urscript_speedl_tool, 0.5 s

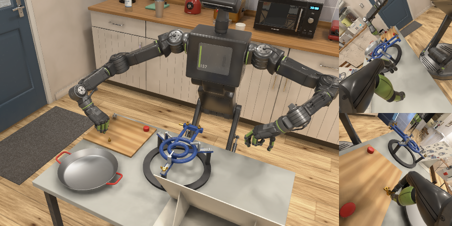R -292 891 1158, 0 100 1, 91 1 -40, 0, tips 15 39 124, 17 53 126, 6 44 67, -10 40 60, -21 40 54. L 405 802 970, 1 100 4, 93 1 -36, 66, tips 15 -6 124, 23 -87 125, 6 -87 125, -10 -40 66, -22 -39 60. Base. Camera 967, 2 56 83, 100 -3 0

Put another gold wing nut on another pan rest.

speedl(in_tool([0.034, 0.234, -0.095, -0.01, -0.01, 0.12]), a=5) # right
rq_move(255) # right
set_thumb([0.002, 0.009, -0.003]) # right
set_index([0.001, -0.010, -0.004]) # right
set_middle([0.000, 0.002, -0.006]) # right
set_ring([0.000, 0.003, -0.005]) # right
set_little([-0.001, 0.004, -0.006]) # right
speedl(in_tool([0.001, 0.000, 0.000, 0.00, 0.00, 0.00]), a=5) # left
rq_move(79) # left
set_thumb([0.000, 0.000, 0.000]) # left
set_index([0.000, 0.000, 0.000]) # left
set_middle([0.000, 0.000, 0.000]) # left
set_ring([0.000, 0.000, 0.000]) # left
set_little([0.000, 0.000, 0.000]) # left
set_base([0.000, 0.000, 0.000])
